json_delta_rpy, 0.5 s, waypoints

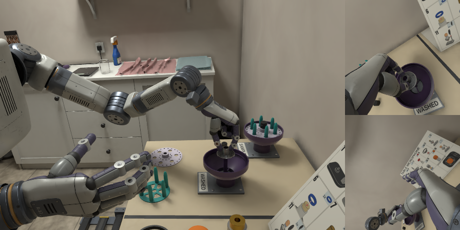R 491 -212 323, 47 87 15, 88 -47 -6, 96, tips 15 -12 123, 21 106 124, 4 106 125, -13 107 122, -28 104 102. L 699 102 129, 1 -14 -99, -100 0 -1, 5, tips 16 -33 124, 16 -61 125, 6 -45 63, -10 -43 56, -22 -42 51. Camera 628 -562 543, -10 90 -42, 99 8 -7

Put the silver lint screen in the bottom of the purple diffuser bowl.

{"left": {"position": {"x": 0.1, "y": 0.3, "z": -13.2}, "grip": 0.00, "thumb": {"thumb_x": 1.5, "thumb_y": -13.1, "thumb_z": -4.0}, "index": {"index_x": 2.1, "index_y": 12.7, "index_z": -4.5}, "middle": {"middle_x": 0.0, "middle_y": 0.0, "middle_z": -0.1}, "ring": {"ring_x": -0.2, "ring_y": -0.3, "ring_z": -0.1}, "little": {"little_x": 0.4, "little_y": 0.0, "little_z": -0.1}}}
